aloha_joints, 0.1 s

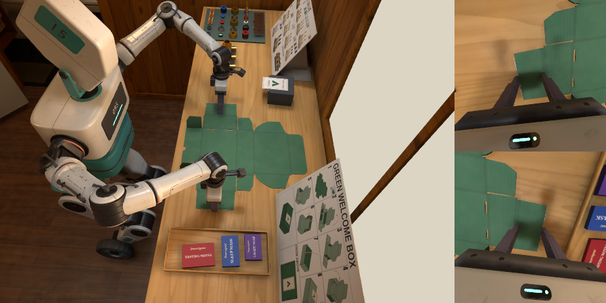R joints 117 34 -122 85 -63 75 37, 521 -197 15, -1 7 -100, 8 -99 -7, 61. L joints 119 49 -120 95 -69 78 44, 486 268 15, 1 -7 -100, 7 -99 7, 60. Torso joints 247. Base. Camera 595 -702 1029, -4 58 -81, 99 11 2
[2.070, 0.852, -2.102, 1.666, -1.210, 1.358, 0.767, 0.47, 2.037, 0.588, -2.124, 1.484, -1.096, 1.307, 0.650, 0.48, 0.247, 0.000, 0.000, 0.000]

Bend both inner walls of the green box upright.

[2.091, 0.845, -2.083, 1.660, -1.187, 1.384, 0.769, 0.46, 2.057, 0.582, -2.104, 1.475, -1.074, 1.334, 0.650, 0.47, 0.247, 0.000, 0.000, 0.000]
